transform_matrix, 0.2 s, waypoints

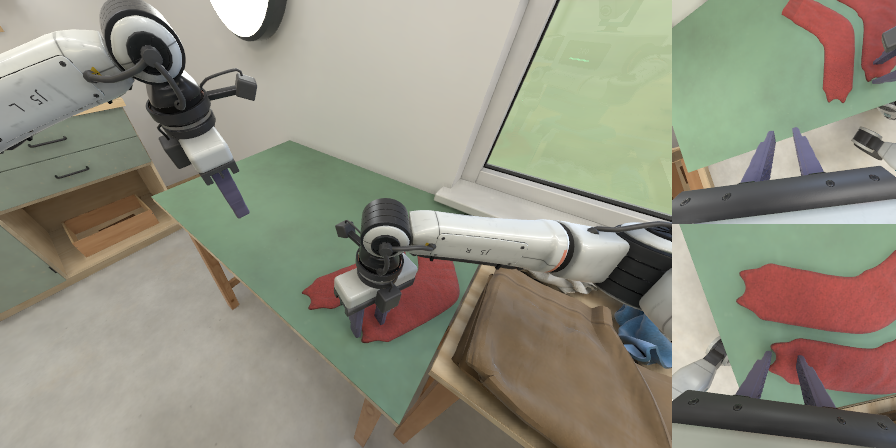R 388 -64 14, 0 0 -100, 46 -89 0, 46. L 524 189 212, 26 -2 -97, -78 -59 -20, 32. Base. Head 0 41. Camera 154 0 484, 75 0 -66, 0 -100 0
right matrix: 0.890 0.455 0.002 0.388 0.455 -0.890 -0.003 -0.064 0.001 0.003 -1.000 0.014; gripper: 0.046
left matrix: 0.563 -0.785 0.260 0.524 -0.810 -0.586 -0.017 0.189 0.166 -0.201 -0.965 0.212; gripper: 0.032
base: 0.000 0.000 0.000
head: 0.001 0.720

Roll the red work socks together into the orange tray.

right matrix: 0.890 0.455 0.002 0.389 0.455 -0.890 -0.003 -0.066 0.001 0.003 -1.000 0.012; gripper: 0.041
